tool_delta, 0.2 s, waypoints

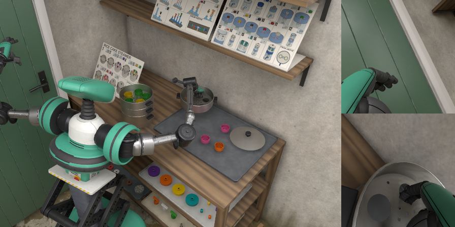R 145 1127 1517, 0 100 -5, 47 4 88, 50, tips 14 13 124, 23 81 125, 7 76 124, -10 42 56, -22 42 51. L -770 743 1413, 9 62 78, 20 75 -63, 96, tips 15 12 123, 21 -106 124, 4 -106 125, -13 -107 122, -28 -104 102. Base. Camera 2052, 0 63 78, 100 0 0

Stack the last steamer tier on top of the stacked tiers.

R512491479500499481485t503531493i499482498m499489498r500500500l500500500 L500500500 B500500500
